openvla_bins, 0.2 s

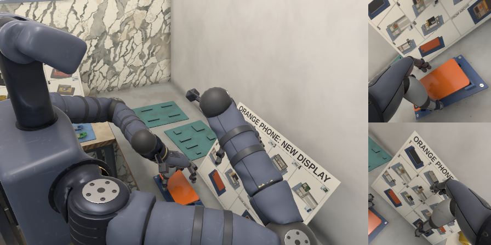R 137 82 824, -2 84 54, 78 -33 54, 96, tips 15 -12 123, 21 106 124, 4 106 125, -13 107 122, -28 104 102. L -17 199 982, -2 83 56, -90 23 -37, 86, tips 15 4 124, 24 -97 126, 6 -97 125, -10 -41 62, -21 -39 57. Base. Camera 749, 2 -84 -54

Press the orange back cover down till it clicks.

128 128 128 128 128 128 255 128 128 128 128 128 128 128 128 128 128 128 128 128 128 128 127 126 127 125 130 130 227 128 128 128 128 128 128 128 128 128 128 128 129 128 128 129 128 128 128
